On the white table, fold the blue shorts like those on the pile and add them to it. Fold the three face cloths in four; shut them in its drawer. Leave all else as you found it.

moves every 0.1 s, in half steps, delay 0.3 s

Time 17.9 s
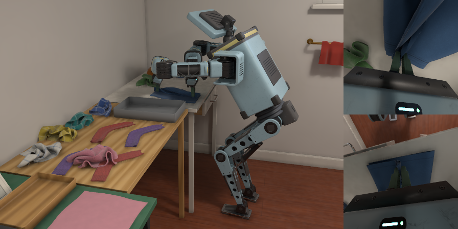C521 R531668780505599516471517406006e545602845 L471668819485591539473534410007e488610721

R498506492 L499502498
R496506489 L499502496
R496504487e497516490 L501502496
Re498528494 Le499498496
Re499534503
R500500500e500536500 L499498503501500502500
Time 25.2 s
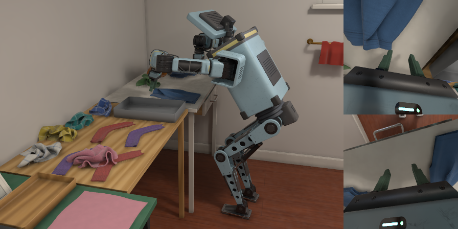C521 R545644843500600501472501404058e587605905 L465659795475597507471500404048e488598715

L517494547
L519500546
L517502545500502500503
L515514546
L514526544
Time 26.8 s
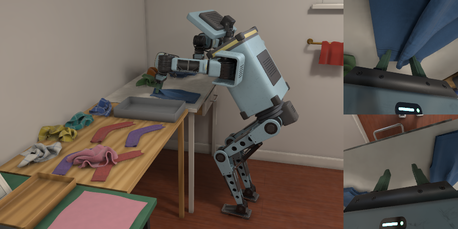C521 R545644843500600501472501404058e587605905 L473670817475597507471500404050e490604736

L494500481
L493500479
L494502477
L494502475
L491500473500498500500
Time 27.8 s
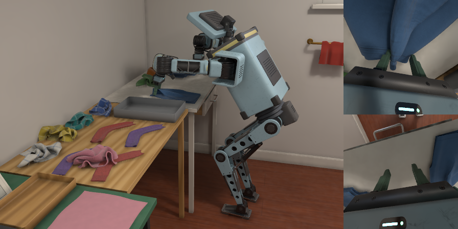C521 R545644843500600501472501404058e587605905 L469670805475597507471500404051e488604724

L489500466
L489500466
L491500467
L493500471
L494500475
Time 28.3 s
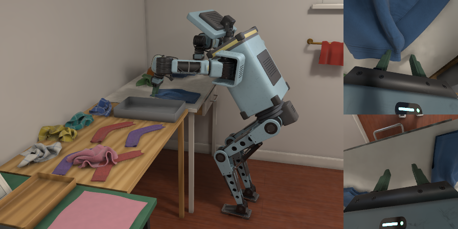C521 R545644843500600501472501404058e587605905 L466671796475597507471500404051e488603716

L493500479
L496498487
L499492490
L499484492
L499478492
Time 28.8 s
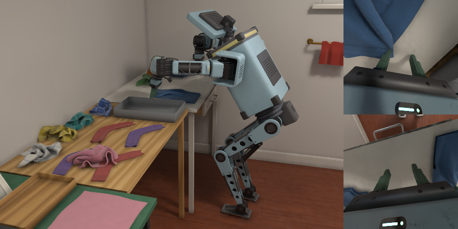C521 R545644843500600501472501404058e587605905 L464671789475597507471500404051e488604709

L498474494e503484489
L499472496e503478495
L501472496
L501472497
L502476499
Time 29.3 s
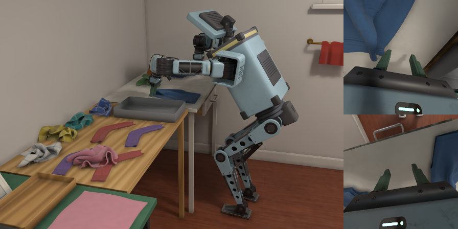C521 R545644843500600501472501404058e587605905 L464665787475597507471500404050e489600707

L500486500
hold
hold
hold
L515498508501500497500
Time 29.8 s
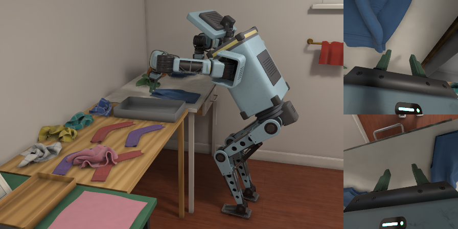C521 R545644843500600501472501404058e587605905 L464660787475597507471500404050e489598706

L530496515501500497503
L537496522499500496500
L539496523499500496500
L544496526498500494500
L546496525498500494503
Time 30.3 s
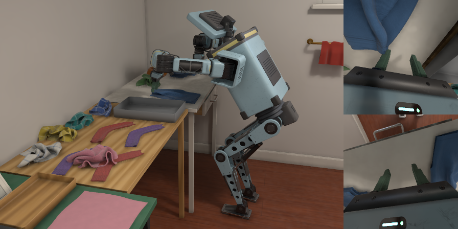C521 R545644843500600501472501404058e587605905 L469659790477597507471500404053e489598709

L547498527498500494500e500494532
L547500527498500494500e500492534
L545502529499500496500e500494534
L545506529499500496500e500498534
L542514526
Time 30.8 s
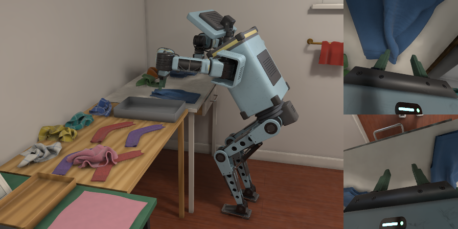C521 R545644843500600501472501404058e587605905 L482658797482598506471500404056e488596717

L535526524
L523534513
L509538503
L502538499
L502536499
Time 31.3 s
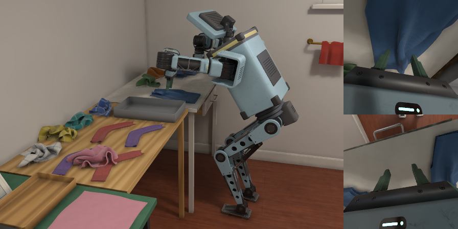C521 R545644843500600501472501404058e587605905 L492664803483598505471500404056e488598725

L500522500
L500508500
hold
L500500500
hold
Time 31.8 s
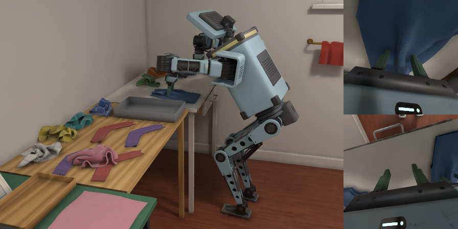C521 R545644843500600501472501404058e587605905 L493671803483598505471500404056e488602725

L498500492
L495500485
L492500482
L492500482
L493500479e500494481
L493500477e501490477
L491500478
